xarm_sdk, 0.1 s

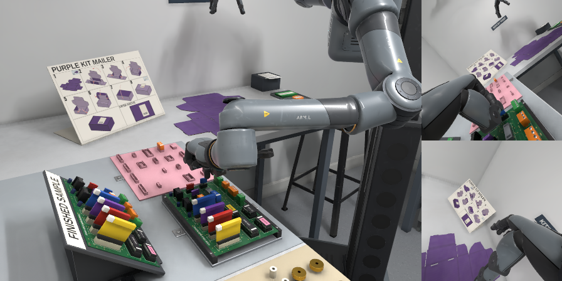R 507 -196 1239, 0 0 -100, 100 0 0, 96, tips 17 -13 122, 29 106 123, 6 107 125, -18 107 121. L 393 497 920, 29 -29 -91, -66 64 -41, 0, tips 35 -46 86, 22 -30 115, 6 -44 75, -13 -40 67. Base. Camera 159 1225 1342, 26 -88 -41, -96 -28 0
right.set_servo_cartesian([507.4, -196.3, 1238.8, -180.0, 0.0, 90.0])
right.set_gripper_position(850)
right.move_thumb(16.8, -12.7, 121.9)
right.move_index(29.1, 106.0, 123.5)
right.move_middle(5.6, 107.0, 124.6)
right.move_ring(-18.0, 106.8, 121.1)
left.set_servo_cartesian([392.9, 497.4, 919.9, -156.0, -0.4, -134.3])
left.set_gripper_position(0)
left.move_thumb(35.0, -45.8, 85.8)
left.move_index(22.1, -30.2, 114.6)
left.move_middle(5.6, -43.9, 75.2)
left.move_ring(-13.1, -39.9, 66.9)
base.move(0.0, 0.0, 0.0)

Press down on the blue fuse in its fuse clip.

right.set_servo_cartesian([507.7, -196.2, 1238.8, -180.0, 0.0, 90.0])
left.set_servo_cartesian([392.6, 498.4, 918.7, -156.2, -0.9, -134.3])
left.move_thumb(29.9, -38.1, 80.8)
left.move_index(23.2, -47.2, 122.6)
left.move_middle(5.6, -44.2, 75.4)
left.move_ring(-13.0, -39.2, 67.6)
